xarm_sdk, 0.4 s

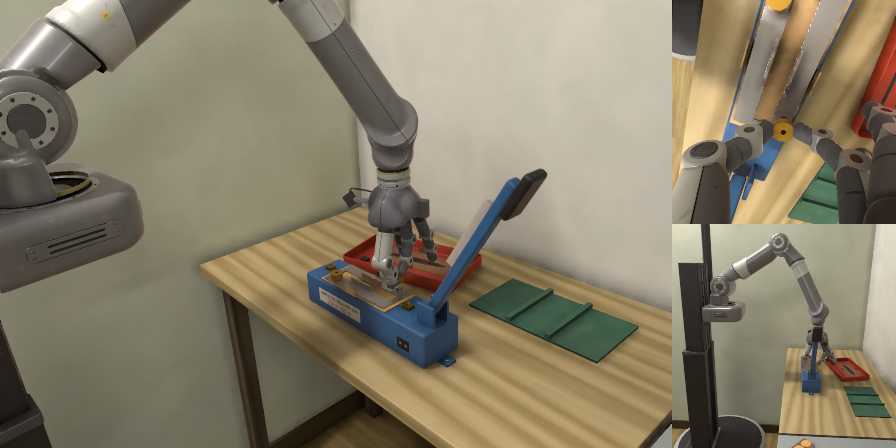R 571 -183 116, 0 0 -100, 97 26 0, 20, tips 0 -23 176, 30 95 176, 0 19 177, -30 99 175. Base. Camera -112 -789 593, 61 69 -38, 72 -68 -8
arm.set_servo_cartesian([571.2, -183.4, 116.2, 179.9, 0.1, 104.9])
arm.set_gripper_position(109)
arm.move_thumb(0.0, -23.4, 175.6)
arm.move_index(30.3, 94.9, 176.4)
arm.move_middle(0.0, 19.5, 177.4)
arm.move_ring(-30.3, 99.5, 174.8)
base.move(0.0, 0.0, 0.0)

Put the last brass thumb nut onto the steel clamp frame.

arm.set_servo_cartesian([571.3, -183.4, 113.8, 179.9, 0.1, 105.4])
arm.set_gripper_position(27)
arm.move_thumb(0.0, -11.0, 171.7)
arm.move_index(30.3, 94.5, 176.6)
arm.move_middle(0.0, 3.7, 171.0)
arm.move_ring(-30.3, 99.3, 175.0)
base.move(0.1, 0.0, 0.0)
